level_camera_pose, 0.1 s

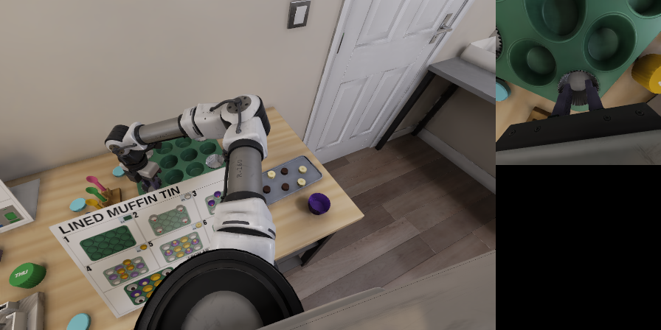R -343 635 408, 0 100 0, 94 0 -33, 26. Base. Head -16 52. Camera 669, 0 79 61, 100 0 0
R414659352500600500594500467026 B500500500 E500500

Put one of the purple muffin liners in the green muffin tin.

R414657352500600500594500467026
